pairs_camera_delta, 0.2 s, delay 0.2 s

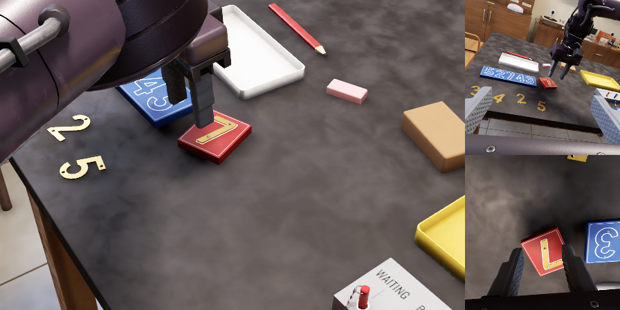R -47 -57 785, 7 71 70, -60 -53 60, 42. L -457 -115 620, 90 -15 40, 43 40 -81, 110. Camera 561, -1 -74 -67

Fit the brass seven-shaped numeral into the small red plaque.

R: position x=-25 y=-5 z=-33 rotation rx=-0.2 ry=-0.2 rz=+0.2 | L: position x=+0 y=+0 z=+0 rotation rx=+0.1 ry=+0.0 rz=+0.0
